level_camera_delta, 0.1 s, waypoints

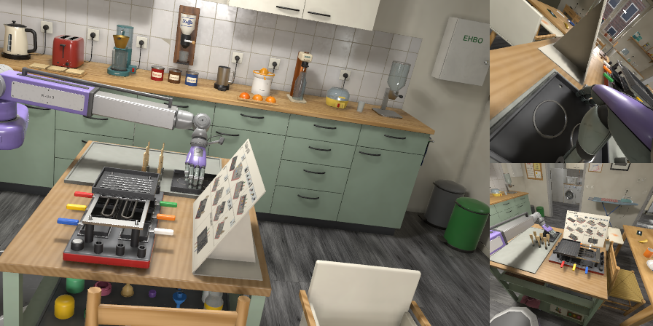R -62 701 1614, 0 100 0, 7 0 -100, 93, tips 15 -24 115, 21 118 110, 4 119 114, -12 119 111, -29 114 88. Base. Camera 1580, 6 34 94, 99 -17 0

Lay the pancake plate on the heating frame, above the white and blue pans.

R500503500t500496498i500502498m500503498r500503496l499502498 B501500500
